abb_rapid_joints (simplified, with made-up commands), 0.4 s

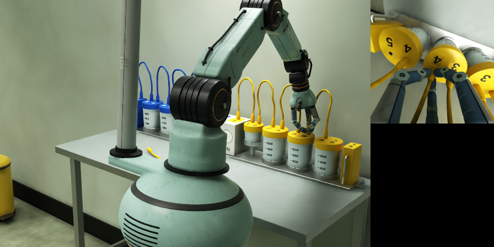R joints -8 48 74 -15 45 -60, 648 52 162, 19 -15 -97, 21 97 -11, 7, tips 0 -12 144, 8 6 144, -12 6 145. Torso joints 315. Base. Camera -970 -802 676, 72 64 -27, 67 -75 0
MoveAbsJ [-8.3,47.9,74.3,-15.2,44.7,-60.3], v10, fine, tool0;
g_MoveTo 7.5;
Set_thumb [0.0,-11.7,143.8];
Set_index [8.3,6.4,144.1];
Set_middle [-11.6,6.0,144.8];
Set_torso [315.2];
Set_base [0.0,0.0,0.0];

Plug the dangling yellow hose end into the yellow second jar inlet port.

MoveAbsJ [-8.2,47.5,74.1,-14.9,45.8,-60.7], v10, fine, tool0;
g_MoveTo 14.3;
Set_thumb [0.0,-16.7,144.1];
Set_index [12.2,8.9,144.8];
Set_middle [-15.0,7.6,145.5];
Set_base [-0.1,0.1,0.0];
